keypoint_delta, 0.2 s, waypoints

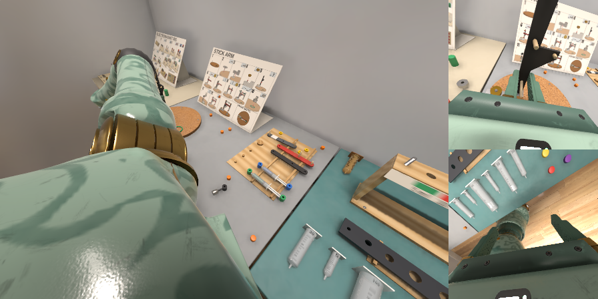R 291 203 -194, 0 100 0, 41 0 -91, 110. L -302 333 670, 72 25 64, 66 0 -75, 19. Base. Head 66 46. Camera 459, 0 72 70, 100 0 0

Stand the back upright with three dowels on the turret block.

R500500500501501500501501500 L500510500488500514512500486 B500500499 E497501
